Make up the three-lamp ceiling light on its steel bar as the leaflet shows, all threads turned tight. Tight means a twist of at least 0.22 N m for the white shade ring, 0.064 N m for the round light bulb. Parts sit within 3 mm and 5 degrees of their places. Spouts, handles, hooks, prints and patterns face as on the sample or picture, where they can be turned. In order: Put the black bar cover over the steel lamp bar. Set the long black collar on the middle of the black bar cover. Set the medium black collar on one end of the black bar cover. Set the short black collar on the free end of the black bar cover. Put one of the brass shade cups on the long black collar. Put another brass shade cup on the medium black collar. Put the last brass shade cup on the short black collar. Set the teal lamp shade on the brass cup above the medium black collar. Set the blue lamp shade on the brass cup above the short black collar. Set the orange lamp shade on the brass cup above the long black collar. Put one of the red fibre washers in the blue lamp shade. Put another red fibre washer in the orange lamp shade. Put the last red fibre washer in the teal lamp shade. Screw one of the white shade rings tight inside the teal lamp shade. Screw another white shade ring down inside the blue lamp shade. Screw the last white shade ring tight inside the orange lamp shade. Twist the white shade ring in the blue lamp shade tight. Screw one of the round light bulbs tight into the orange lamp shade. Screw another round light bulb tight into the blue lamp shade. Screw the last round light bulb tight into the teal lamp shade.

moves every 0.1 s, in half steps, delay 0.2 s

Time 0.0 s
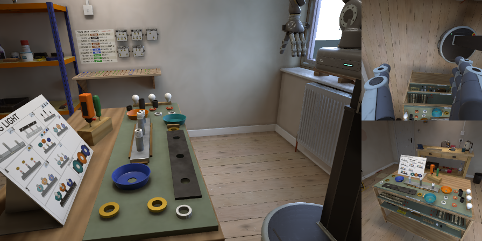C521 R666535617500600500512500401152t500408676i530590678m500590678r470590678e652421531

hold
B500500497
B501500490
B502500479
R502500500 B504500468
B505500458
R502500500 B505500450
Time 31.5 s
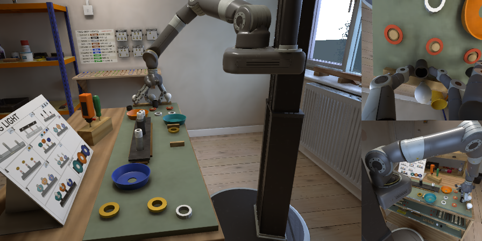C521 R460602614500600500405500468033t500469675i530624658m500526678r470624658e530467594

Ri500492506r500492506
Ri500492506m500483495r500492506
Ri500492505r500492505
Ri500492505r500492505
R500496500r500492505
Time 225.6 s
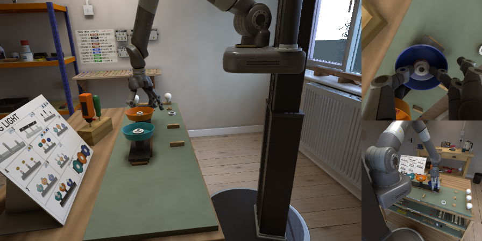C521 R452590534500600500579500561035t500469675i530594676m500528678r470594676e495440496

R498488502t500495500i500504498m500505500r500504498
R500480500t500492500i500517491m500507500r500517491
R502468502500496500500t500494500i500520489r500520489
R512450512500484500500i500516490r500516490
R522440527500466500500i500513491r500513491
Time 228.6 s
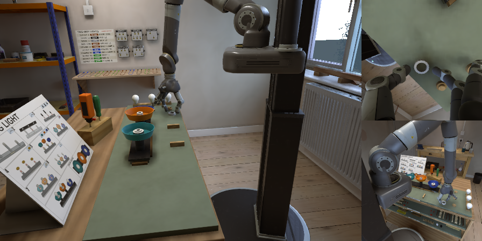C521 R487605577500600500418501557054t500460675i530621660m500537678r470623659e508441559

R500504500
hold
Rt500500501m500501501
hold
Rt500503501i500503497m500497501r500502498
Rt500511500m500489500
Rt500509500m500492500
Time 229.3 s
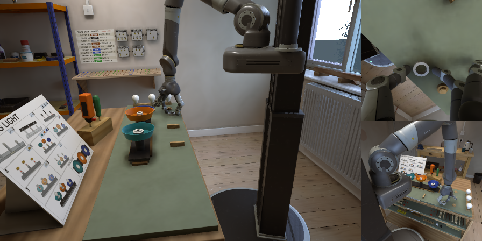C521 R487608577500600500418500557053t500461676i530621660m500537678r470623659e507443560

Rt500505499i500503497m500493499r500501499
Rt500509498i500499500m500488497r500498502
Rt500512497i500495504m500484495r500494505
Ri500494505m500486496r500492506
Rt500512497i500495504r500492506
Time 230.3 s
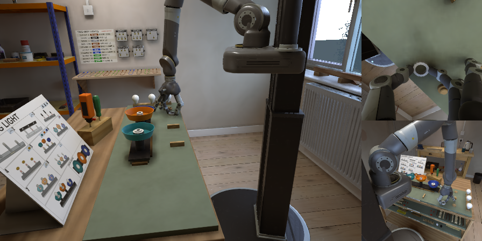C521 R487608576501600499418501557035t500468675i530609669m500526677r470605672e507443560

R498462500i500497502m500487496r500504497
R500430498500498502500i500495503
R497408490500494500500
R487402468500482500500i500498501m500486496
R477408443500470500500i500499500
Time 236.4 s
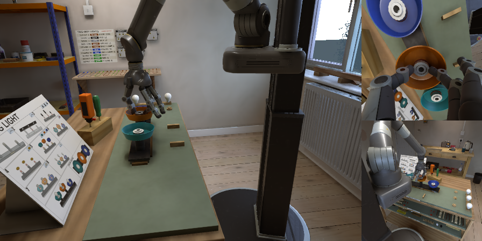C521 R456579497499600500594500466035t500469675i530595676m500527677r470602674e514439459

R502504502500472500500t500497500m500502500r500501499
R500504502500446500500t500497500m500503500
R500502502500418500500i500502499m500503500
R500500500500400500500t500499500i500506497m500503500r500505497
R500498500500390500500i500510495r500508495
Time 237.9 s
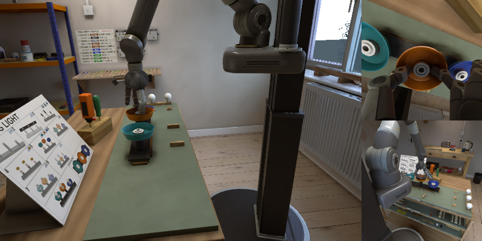C521 R455580497500600500452500587046t500464676i530622660m500533678r470620661e508427491

R500500500500386498500
R500502498500386498500i500504496r500501499
R500500500500386500500
R500500500500390500500
R500500500500404500500
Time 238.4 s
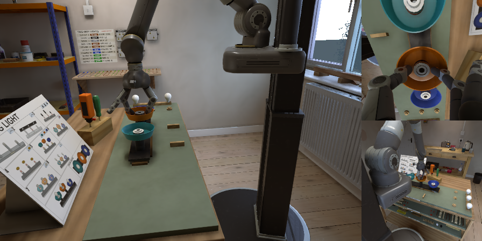C521 R456580497500600500400500495046t500464676i530622660m500534678r470624658e506426503

R500500500500422500500
R500500500500456498500
R502500500500488498500
R500500500500500500500
hold
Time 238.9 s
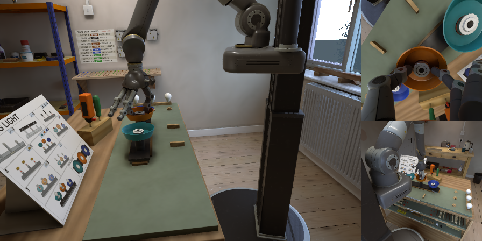C521 R455580497500600500435500424046t500464676i530622660m500534678r470624657e505426512

Rt500503500i500503497m500498500
R500500500500502500500t500504500m500496500
R500500500500504500500t500504500
R500500500500510500500t500504500m500496500
R500500500500520500500t500499500m500496500
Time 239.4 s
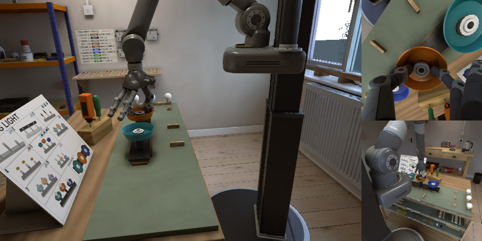C521 R456580497500600500435500424043t500466676i530621660m500532678r470624657e505426512

R500500500500554500500m500500501
R500500500500592500500t500504499i500503497m500494499r500499501
R500500502500610500500t500510498i500499501m500486496r500493506
R500500502500614500500t500515496i500495504m500479493
R502500502500614500500i500493506r500492506
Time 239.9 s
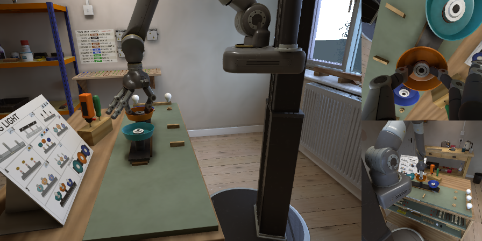C521 R455580497500600500409500459040t500467676i530621661m500530678r470624657e505426508

R502498502500612500500t500514496i500492506m500480493r500492506
R502498502500612500500i500493505m500479493r500492506
R502500502500614500500i500495503r500492505
R502498502502614500500r500492505
R502498502502612500500i500501499r500492505
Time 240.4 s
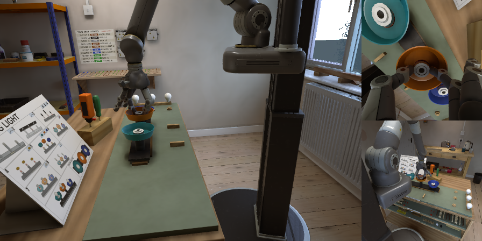C521 R455580497500600500422500562035t500470675i530610669m500528678r470613666e507426496

R502500502500612500500r500492505
R504498501500612500500r500492504
R504498501500612500500
R504500499502612500500
R504500499502612500500m500480493r500496501
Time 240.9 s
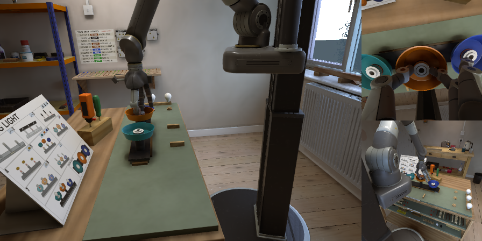C521 R456580497500600500521500598035t500469675i530603673m500528678r470600674e509429482

R504498499500614500500
R504498499500614500500
R502500500500610500500
R502498498500598500500
R502498498500580500500
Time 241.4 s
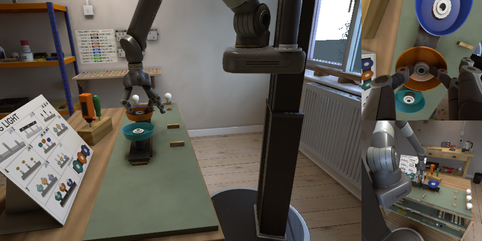C521 R456580497500600500597500526035t500469676i530603674m500527678r470594676e512435467

R502500500500548500500
R502498500500516500500
hold
hold
R502498500500496500500t500508498i500503498m500489497
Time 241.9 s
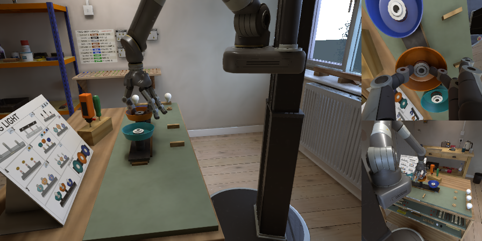C521 R456580497499600500594500466035t500469676i530603674m500527678r470594676e514440458

R502498500500494500500t500501500i500501500m500499500
R502498500500486498500t500499500m500501500
R502500500502472498500t500498500m500502500
R502500500500444500500t500497500m500504500
R500500500500418500500i500499501
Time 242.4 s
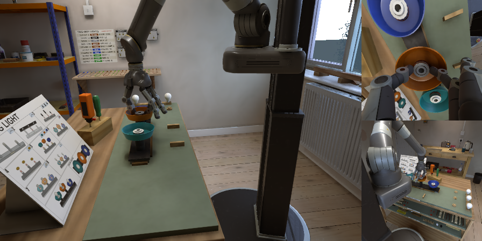C521 R456580497500600500596500471038t500467676i530603674m500529678r470594676e514440459

R500500502500400500500t500498500i500503498m500503500r500506498
R500500500500390500500t500499500i500504498m500503500
R500498500500386500500r500504498
R500498502500386500500
R500500502498384500500
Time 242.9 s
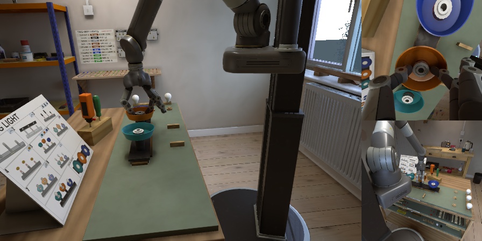C521 R456580497500600500587500549045t500464676i530604673m500533678r470599674e511434470

R498500500498384500500
R498498500500386500500m500500499
R500500500500386500500
R500500500500386500500i500501499r500502499
R498500502500386498500
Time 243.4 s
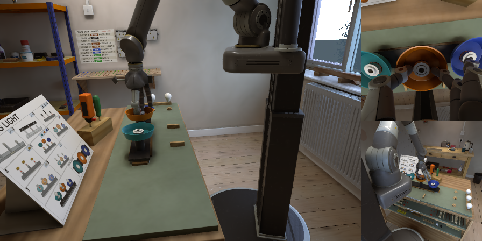C521 R456580497500600500494500600046t500464676i530607671m500534678r470599674e509428485

R500500500500386498500i500503498m500500501r500505498
R500500498500388500500
R500500500500388500500r500502499
R500500500500386498500
R500500500500386498500i500502499r500502498
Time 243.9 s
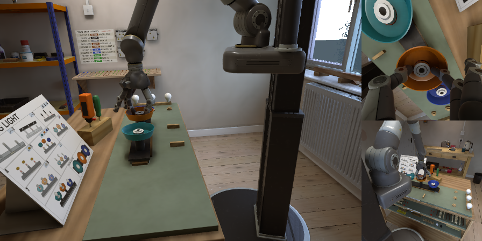C521 R456580497500600501408499539046t500464676i530610669m500533678r470604672e506426498

R500500500498388500500
R502500500498402500500
R502500500500422500500
R500500500500456500500r500501500
hold
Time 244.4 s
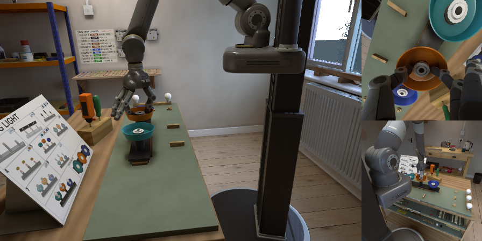C521 R456580497500600500421499438046t500464676i530612667m500533678r470606670e505426510

Ri500501500r500501500
hold
Rt500505500i500512490m500496500r500517487
R500500500502502500500m500495500
R500500500502504500500t500505500m500495500
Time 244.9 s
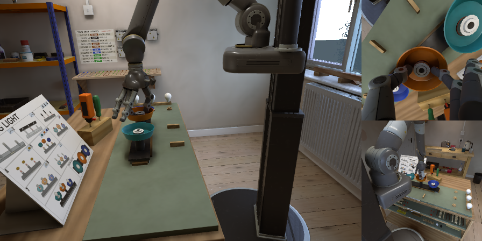C521 R456580497500600500435499424046t500464676i530612667m500533678r470608669e505426513

R500500500500510500500t500502500m500499500
R500500500498522500500t500505499i500502498m500493498r500500501
R500500500500560500500t500510497i500497502m500485495r500497503
R500500500500596500500t500514496i500493506m500479493r500493506
R500498500500610500500t500513496i500492506r500493506
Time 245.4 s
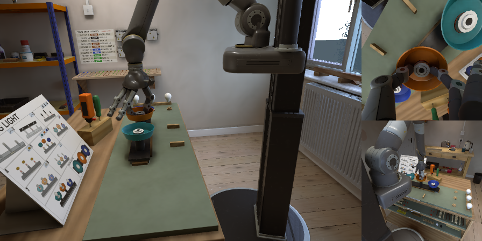C521 R456580497500600500428500430038t500468676i530622659m500530678r470624657e505426511

R500498502500614500500t500514496i500494504m500480494r500492506
R500498500500614500500i500495504r500492506
R500498500500612500500i500493505r500492506
R502498502500612500500i500493505r500492505
R502498502500612500500i500497502r500492505
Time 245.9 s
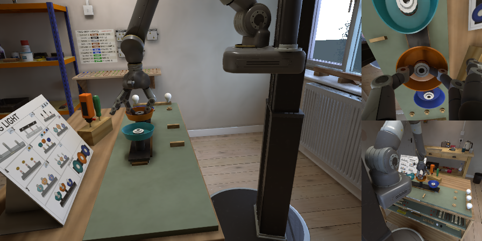C521 R455580497500600500403500526035t500470676i530611668m500528678r470614666e506426500

R502498502500612500500i500501499r500493504
R502498502500614500500r500493504
R502498502500614500500
R502498502500612500500r500495502
R502498502500612500500
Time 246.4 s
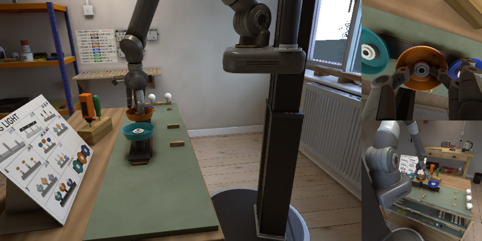C521 R456580497500600500490500600035t500470676i530604673m500528678r470602673e508428485

R504498499502612500500r500497501
R504498499502612500500r500497501
R502500500500614500500
R502498500500614500500
R502498500500610500500
